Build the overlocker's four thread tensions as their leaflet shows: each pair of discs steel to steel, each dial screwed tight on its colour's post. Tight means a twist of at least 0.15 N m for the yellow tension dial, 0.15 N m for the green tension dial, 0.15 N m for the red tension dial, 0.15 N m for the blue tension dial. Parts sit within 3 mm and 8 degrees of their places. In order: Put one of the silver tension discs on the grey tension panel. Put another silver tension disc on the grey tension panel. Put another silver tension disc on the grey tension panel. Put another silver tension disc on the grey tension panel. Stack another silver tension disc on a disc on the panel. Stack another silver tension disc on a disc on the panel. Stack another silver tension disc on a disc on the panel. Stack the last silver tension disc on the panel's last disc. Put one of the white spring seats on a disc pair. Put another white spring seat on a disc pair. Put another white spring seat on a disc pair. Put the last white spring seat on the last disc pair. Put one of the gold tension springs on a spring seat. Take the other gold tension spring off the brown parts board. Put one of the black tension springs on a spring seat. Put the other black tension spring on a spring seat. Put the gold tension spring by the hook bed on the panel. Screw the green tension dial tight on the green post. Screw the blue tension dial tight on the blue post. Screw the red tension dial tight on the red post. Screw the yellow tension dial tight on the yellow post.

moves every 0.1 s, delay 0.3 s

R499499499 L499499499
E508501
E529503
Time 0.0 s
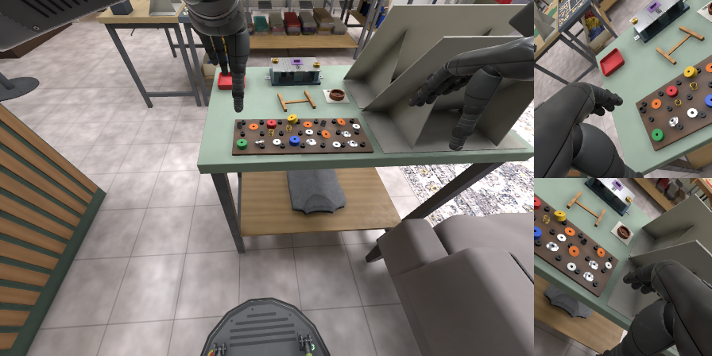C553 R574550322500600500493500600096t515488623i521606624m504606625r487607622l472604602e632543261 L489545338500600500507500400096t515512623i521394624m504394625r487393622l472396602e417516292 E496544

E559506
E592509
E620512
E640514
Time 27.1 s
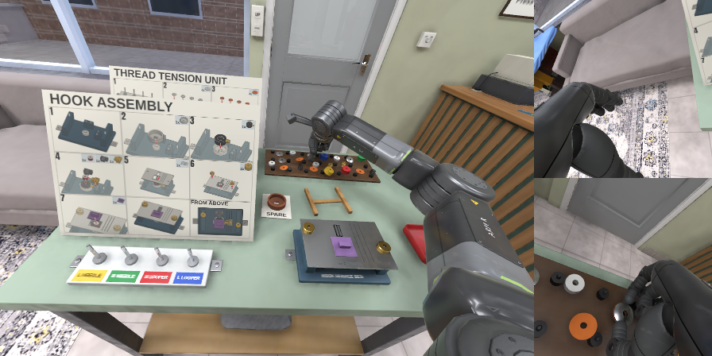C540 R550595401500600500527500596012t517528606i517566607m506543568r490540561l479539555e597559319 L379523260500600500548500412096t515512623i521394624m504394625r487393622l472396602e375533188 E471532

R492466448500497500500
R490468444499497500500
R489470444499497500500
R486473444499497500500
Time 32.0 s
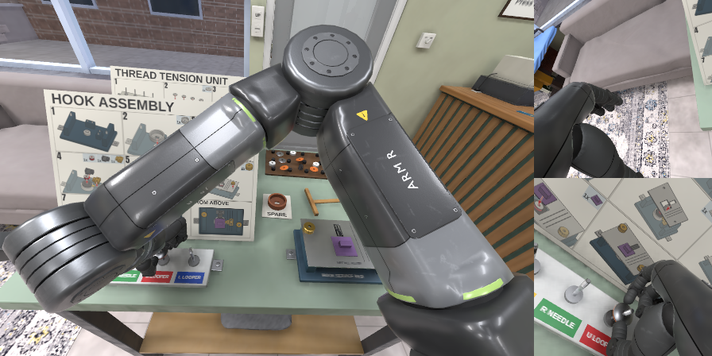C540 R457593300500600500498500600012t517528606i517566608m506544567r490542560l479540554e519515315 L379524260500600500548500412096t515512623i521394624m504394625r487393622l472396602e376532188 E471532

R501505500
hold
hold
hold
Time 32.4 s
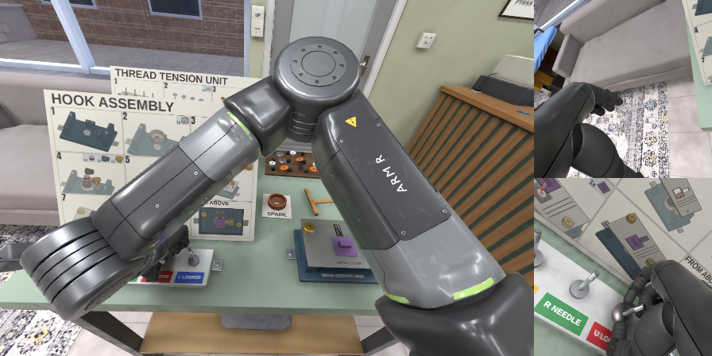C540 R457597300500600500498500600012t517528606i517566608m506544567r490542560l479540554e517517316 L379524260500600500548500412096t515512623i521394624m504394625r487393622l472396602e376532188 E471532

Rt500501500i500499500
R501498500t500499500i500499500
R501497500i500501500
R501496500t500498500i500502500
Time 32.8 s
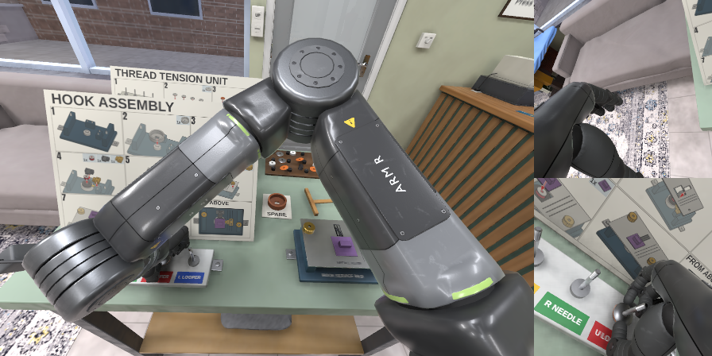C540 R457598300500600500498500600012t517528606i517566608m506544567r490542560l479540554e517517316 L379524260500600500548500412096t515512623i521394624m504394625r487393622l472396602e376532188 E471532

R501492499t500497500i500504500
R502486499t500497500i500504500
R506477500500501500500t499497500i499503500
R514470501500504500500
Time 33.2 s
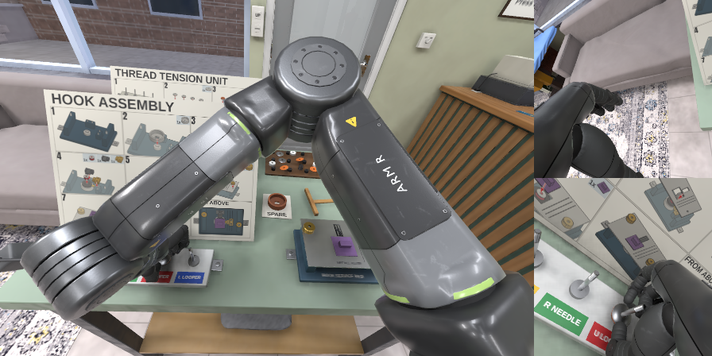C540 R457597300500600500498500600014t517527606i517567608m506544568r490542560l479540554e518517316 L379524260500600500548500412096t515512623i521394624m504394625r487393622l472396602e376532188 E471532

R529466502501509501500m500500502r500500502l500500502
R543466504502513502500t500499500m500499504r500498503e534477498
R553467508503516502500m500499505r500498503e543476498
R557468512503517501500m500500504r500499503l500500502e550473493
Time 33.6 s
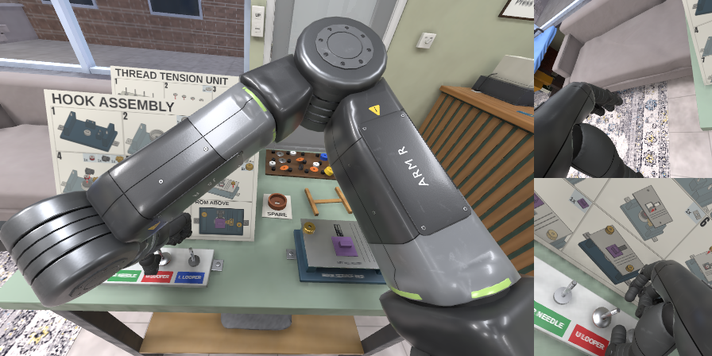C540 R464585301499600501505499600019t516523606i517571608m506544568r490541560l479540554e525510315 L379524260500600500548500412096t515512623i521394624m504394625r487393622l472396602e376532188 E471532

R559471517502517501500m500500503e557475490
R558476521502516501500r500500502e560486493
R559480527502516502500m500500501r500500502l500500502e562499497
R557486532502517502500e561509499
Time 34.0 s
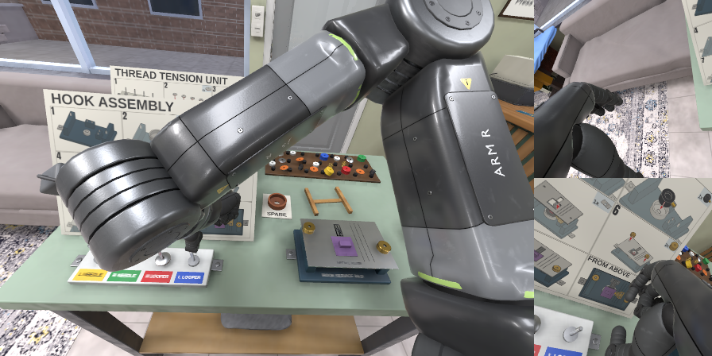C540 R483573305497600505525496597020t517523606i517571608m506543573r490540564l479540557e540502314 L379523260500600500548500412096t515512623i521394624m504394625r487393622l472396602e375532188 E471532

R556491537502517502500e560517499
R553496540503516502500l500499501e555523499
R551500543503517502500e551527498
R550504545502517502500e546531497
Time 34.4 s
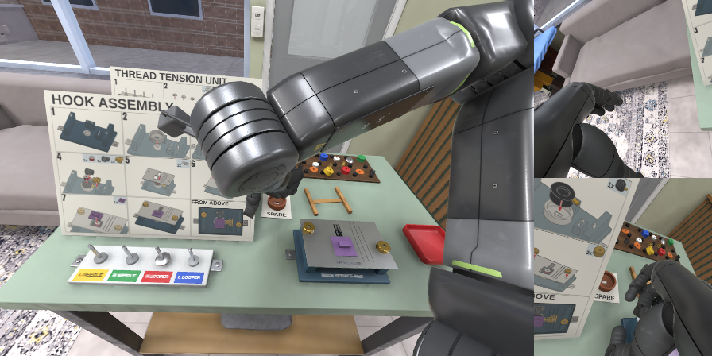C540 R507565317495600509548495588020t517523606i517571608m506543574r490540566l479540559e567500312 L379524260500600500548500412096t515512623i521394624m504394625r487393622l472396602e375532188 E471532

R548508547502517503500e541532496
R546511548503516503500e534534497
R545514549503517503500
R544516549502517503500
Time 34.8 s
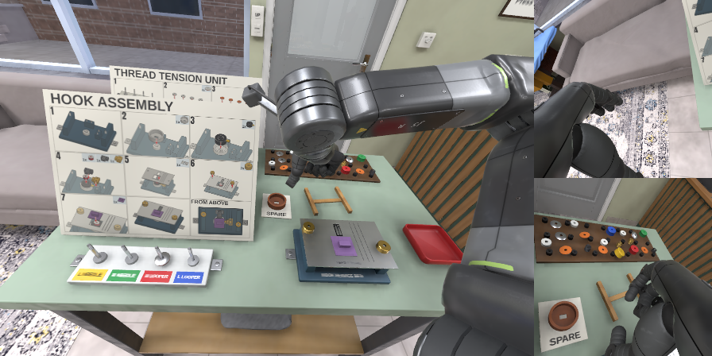C540 R530566338493599513570496572020t517523606i517571608m506543574r490540566l478539560e594515310 L379523260500600500548500412096t515512623i521394624m504394625r487393622l472396602e375533188 E471532

R543517549502516503500
R542517549503516503500
R543518549503517504500
R543519548502516504500e504511500
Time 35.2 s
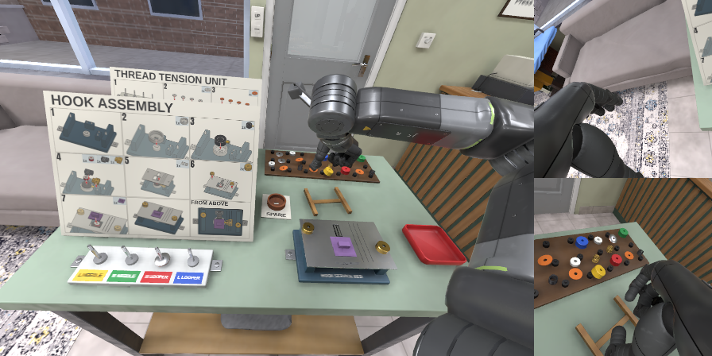C540 R548573359491598517585499553020t517523606i517571608m506543574r490540566l478539560e604528309 L379524260500600500548500412096t515512623i521394624m504394625r487393622l472396602e375533188 E471532

R544520547502516504500e501509502
R543519546503516504500e497511506
R542519544502516504500e494513509 Le501498497
R539519540502516505500
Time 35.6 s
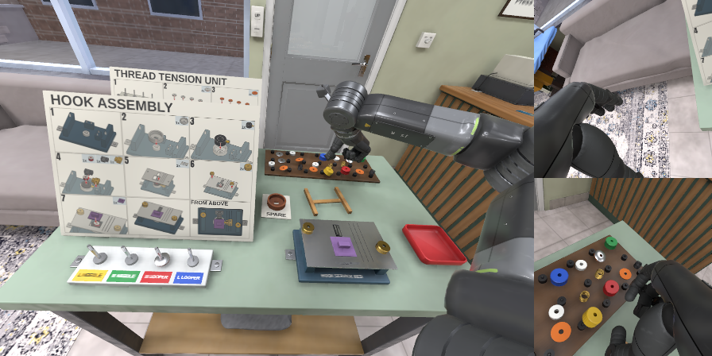C540 R566581379489597521595504531020t517523606i517571608m506543574r490540566l478539560e606534309 L379524260500600500548500412096t515512623i521394624m504394625r487393622l472396602e375533188 E471532

R533517533502516505500
R526515525502516504500
R516513516502514504500
R509511507502512504500
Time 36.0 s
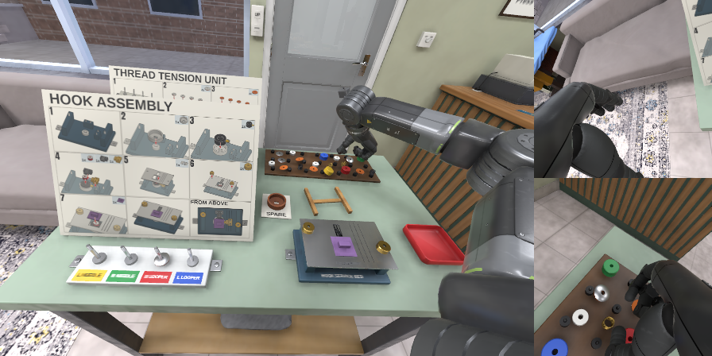C540 R583589396487596525599511508020t517523606i517571608m506543574r490540566l478539560e603537313 L379523260500600500548500412096t515512623i521394624m504394625r487393622l472396602e375532187 E471532

R504506502501507502500
hold
hold
R500499499501500500500
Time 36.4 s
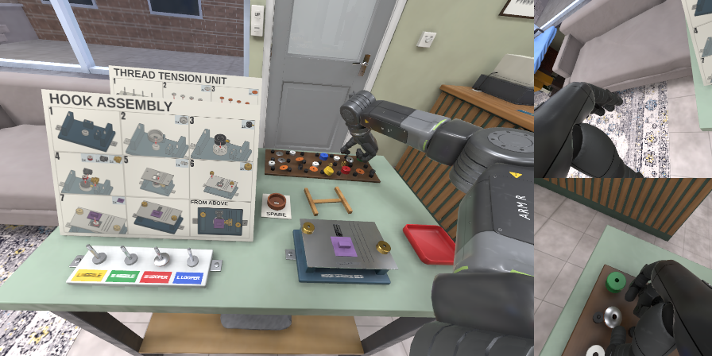C540 R587594401487595529598516492020t517523606i517571608m506543574r490540566l478539560e599539316 L379523260500600500548500412096t515512623i521394624m504394625r487393622l472396602e375532187 E471532

hold
hold
hold
hold
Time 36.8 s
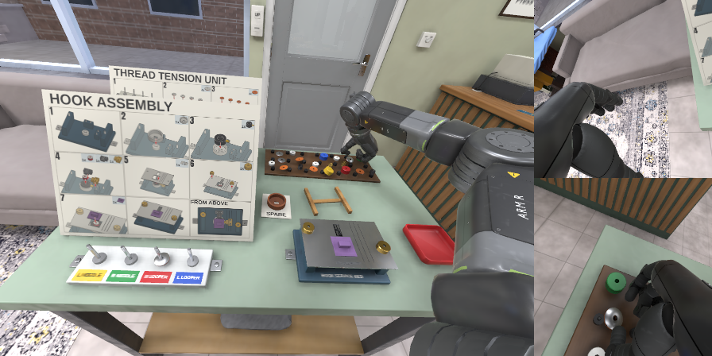C540 R587594401487594530598516492020t517523606i517571608m506543574r490540566l478539560e599539316 L379523260500600500548500412096t515512623i521394624m504394625r487393622l472396602e375532187 E471532

R499499498
hold
R499498498
hold
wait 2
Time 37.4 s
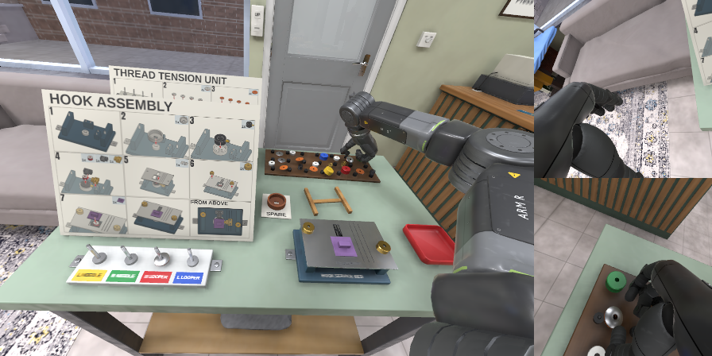C540 R587594401487595530598516492020t517523606i517571608m506543574r490540566l478539560e599539316 L379523260500600500548500412096t515512623i521394624m504394625r487393622l472396602e375532187 E471532

R499504501501501497500
R498509503502501495500
R498511503
R499509503501500499500
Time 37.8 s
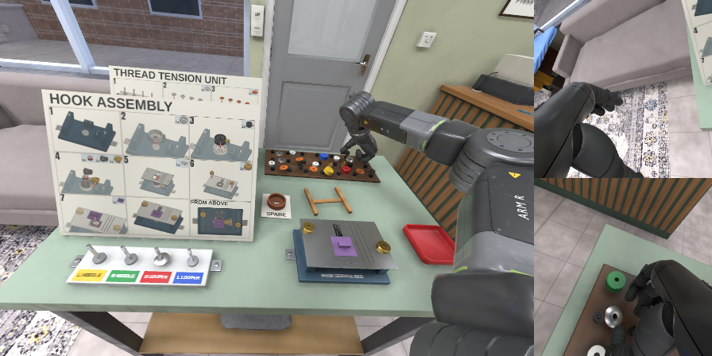C540 R587594401487595530598516491020t517523606i517571608m506543574r490540566l478539560e599539316 L379523260500600500548500412096t515512623i521394624m504394625r487393622l472396602e375532187 E471532

R500506502
R500503501e499505501
Re500505501
hold
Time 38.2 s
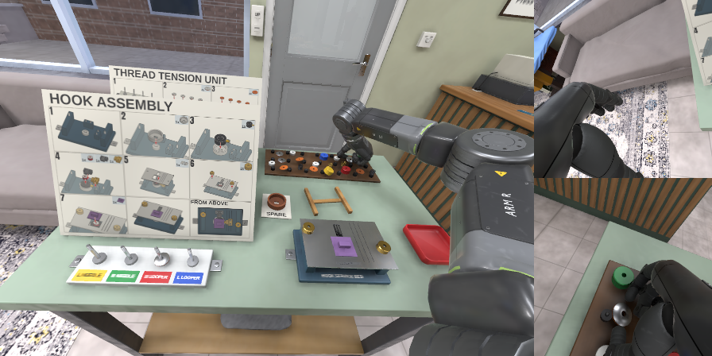C540 R587599403492594532599512491020t517523606i517571608m506543574r490540566l478539560e597540318 L379523260500600500548500412096t515512623i521394624m504394625r487393622l472396602e375532187 E471532

hold
Rt500503500i500497500
Rt501505500i501495500
Ri501495500
Ri501495500
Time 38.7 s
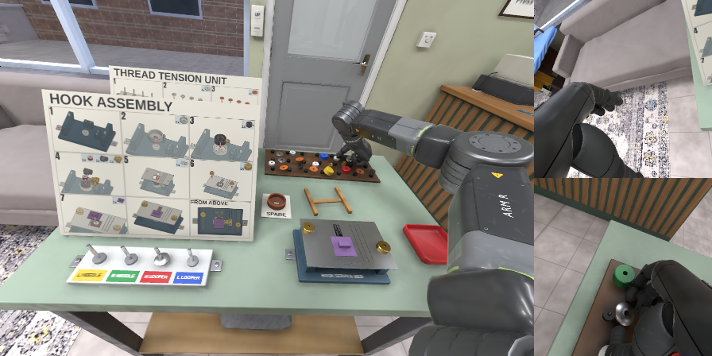C540 R586600403492594532599512491020t517523606i517571608m506543574r490540566l478539560e597541318 L379523260500600500548500412096t515512623i521394624m504394625r487393622l472396602e375532187 E471532

Rt500502500i500495500
Rt500498500i500498499
R500498499t499500499i500498498m500500497r500501498l501500498
R499495499t500501499r500500497
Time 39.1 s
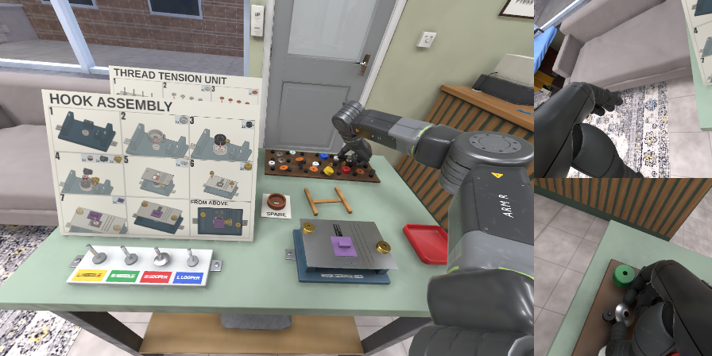C540 R586600403492594532599512491013t517527606i518566608m506543574r490540566l478539560e597541318 L379523260500600500548500412096t515512623i521394624m504394625r487393622l472396602e375532187 E471532

R499489498t500504499i500497499m500500497l501500497
R495481494500495498500m500500497r500500497
R490475489499490496500m500500497r500500497l500500498
R480473479498486495500m500500497l500500498
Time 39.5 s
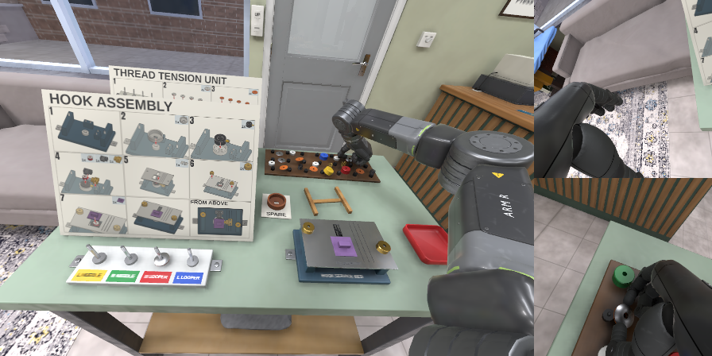C540 R586598403492594532599512491012t517526606i518565607m506543571r491540564l479539557e597541318 L379523260500600500548500412096t515512623i521394624m504394625r487393622l472396602e375532187 E471532

R471472469498484494500m500500497r499501498l500501498
R466472461498484494500m500501498
R462471454498484495500
R460473450497484495500r500501499l500501499e507492492
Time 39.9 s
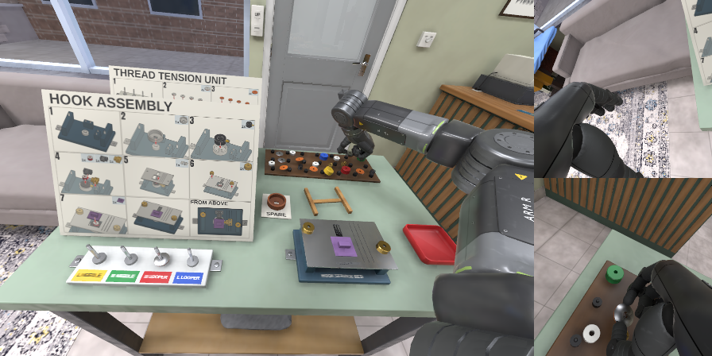C540 R580589396492595529600506507012t517527607i518565608m506544568r491540561l479539555e600539315 L379523260500600500548500412096t515512623i521394624m504394625r487393622l472396602e375532187 E471532

R461475449497484495500e504490494
R461477448497484496500e500490497
R461480447497484496500e495487500
R460482447497483496500e490482502
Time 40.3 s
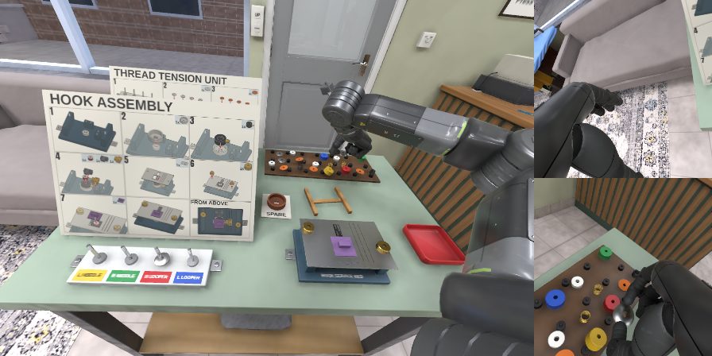C540 R562576375494597524594497533012t517528607i517565608m506544566r490541559l478541554e605535310 L379523260500600500548500412096t515512623i521394624m504394625r487393622l472396602e375532187 E471532

R460483447497483496500e486475502
R459486446496483496500e480469503
R458489446496484496500e473463503
R456492447496484497500e466459502
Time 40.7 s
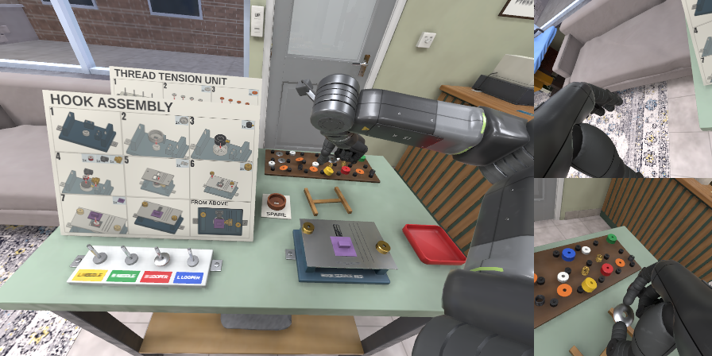C540 R547569355495598521585494552012t517528607i517565608m506544566r490541559l478541554e604531310 L379524260500600500548500412096t515512623i521394624m504394625r487393622l472396602e375532187 E471532

R454496449496484497500e459461503
R452500452496483497500e451462502
R449504455496483497500e444461497
R446508458496483498500e438467496
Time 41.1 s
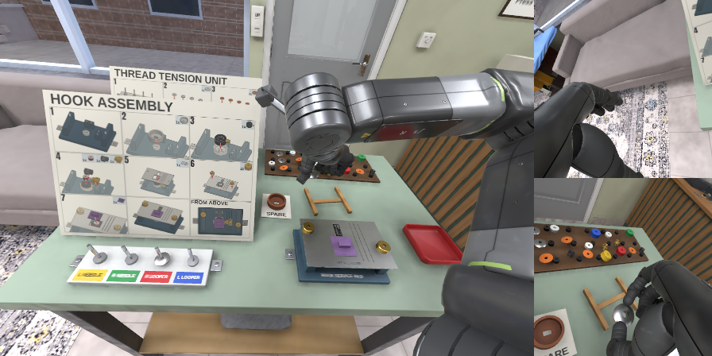C540 R527565330496599515568491573012t517528607i517565608m506544566r490541559l478541554e588512312 L379523260500600500548500412096t515512623i521394624m504394625r487393622l472396602e375532187 E471532

R445512462496483498500e436480499
R443515467496483498500e434490501
R442519471495483499500e435499501
R445521477495483499500e443505501
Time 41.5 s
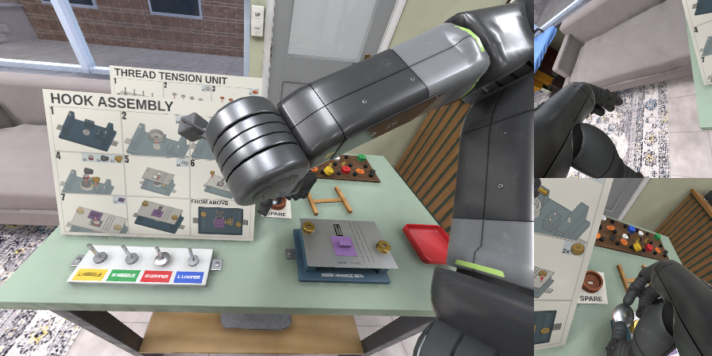C540 R505568313498599511547491588012t517528607i517565608m506544566r490541559l478541554e563498311 L379523260500600500548500412096t515512623i521394624m504394625r487393622l472396602e376532188 E471532

R451522482496483499500
R460520487496483500500
R470518492496483500500
R481514496497484500500
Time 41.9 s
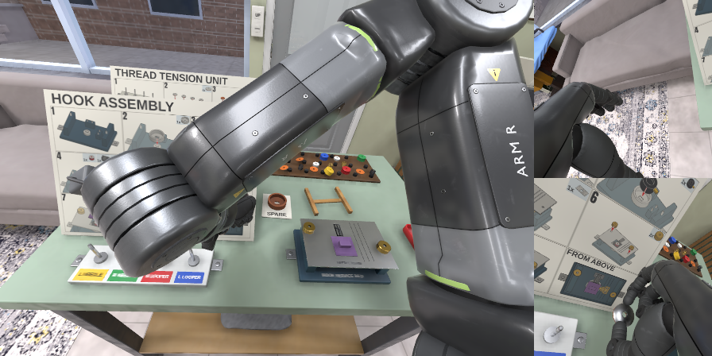C540 R482577303500600505524495597012t517528607i517565608m506544566r490541559l478541554e538499311 L379524260500600500548500412096t515512623i521394624m504394625r487393622l472396602e376532188 E471532

R491510498497486500500
R498505499498492501500
R500502500499497501500
hold
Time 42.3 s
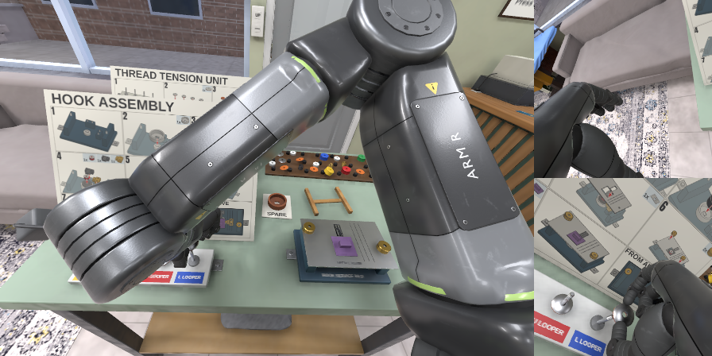C540 R472583300501600501501499600012t517528607i517565608m506544566r490541559l478541554e533504314 L379524260500600500548500412096t515512623i521394624m504394625r487393622l472396602e376532188 E471532

hold
hold
hold
R502499500
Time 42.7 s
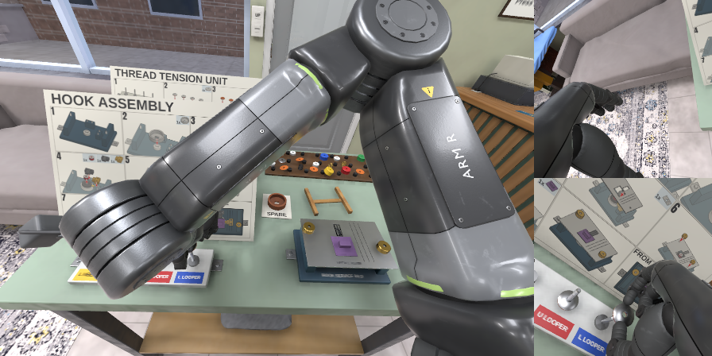C540 R472584300500600500498500600012t517528607i517565608m506544566r490541559l478541554e534505315 L379524260500600500548500412096t515512623i521394624m504394625r487393622l472396602e376532188 E471532

hold
R502499500
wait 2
R501501500498500505500
R501503500496500509500
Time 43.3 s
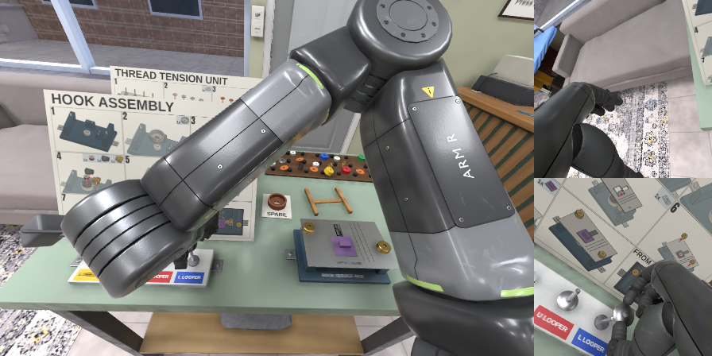C540 R472584300500600500498500600012t517528607i517565608m506544566r490541559l478541554e534505315 L379524260500600500548500412096t515512623i521394624m504394625r487393622l472396602e376532188 E471532

R502505500
R501505500499500503500
R501505499
R501505499500500500500
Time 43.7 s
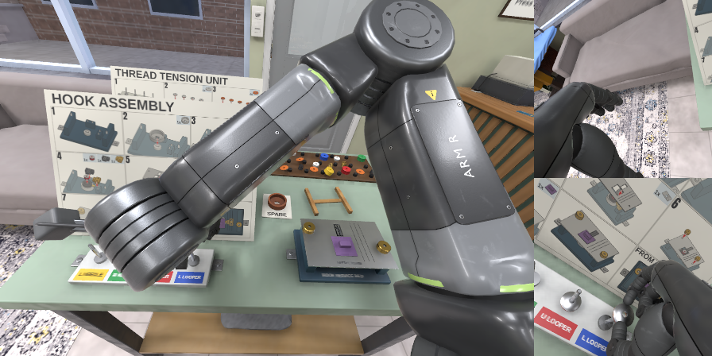C540 R472586301492600496498504600012t517528607i517565608m506544566r490541559l478541554e537507317 L379524260500600500548500412096t515512623i521394624m504394625r487393622l472396602e376532187 E471532

R501508499
R501512500e493503500
R502513500
R502513500
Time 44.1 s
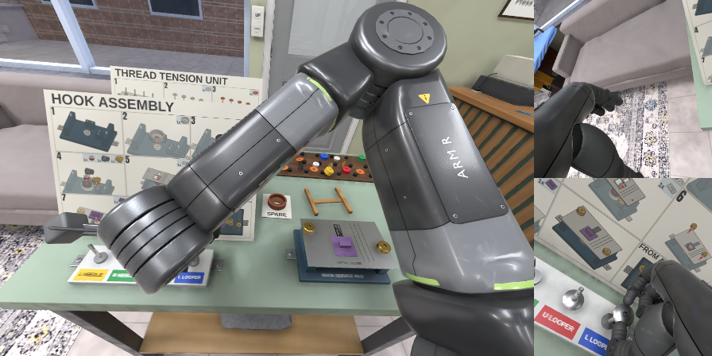C540 R472589300492600496498504600012t517528607i517565608m506544566r490541559l478541554e536509318 L379524260500600500548500412096t515512623i521394624m504394625r487393622l472396602e376532188 E471532

R502513499
R501512499
R501508500
R501504500
